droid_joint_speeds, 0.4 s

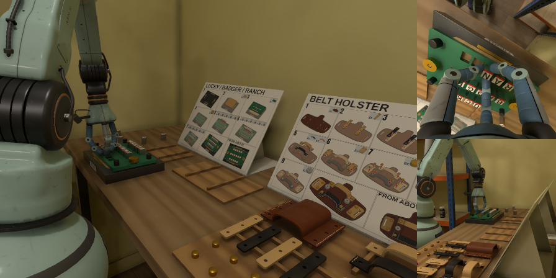R joints -46 18 122 -18 41 -12, 257 256 62, -1 -14 -99, 29 95 -14, 17, tips 0 -15 146, 15 8 147, -16 9 146. Torso joints 259. Base. Camera -185 -501 337, 77 58 -27, 61 -79 3

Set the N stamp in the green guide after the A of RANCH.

[0.00, 0.00, 0.00, 0.00, 0.00, 0.00, 0.84, 0.000, -0.009, -0.001, 0.007, 0.005, -0.001, -0.005, 0.003, -0.002, 0.000, 0.000, 0.000, 0.000]
